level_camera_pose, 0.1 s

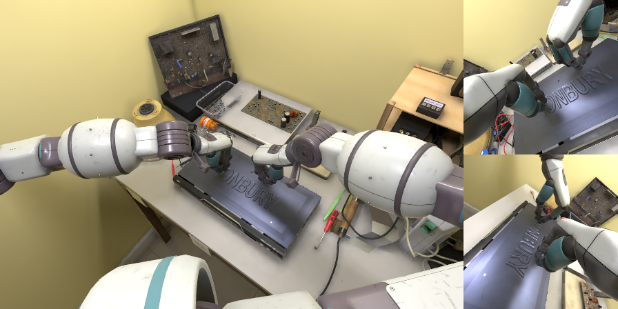R 44 744 474, 0 100 0, -77 0 63, 0, tips 21 50 152, 30 65 154, 6 63 154. L -101 744 529, 0 100 -1, -64 -1 -77, 0, tips 21 -50 153, 30 -64 155, 6 -62 154. Camera 1589, -7 79 61, 100 9 0
R511686369500600500423500563000t500500500i500500500m500500500 L475686382500600499436499423000t500500500i500500500m500500500

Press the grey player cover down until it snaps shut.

R508686360500600500422500563001t501503499i500497499 L476686384500600499436500423000t500499499i500501499
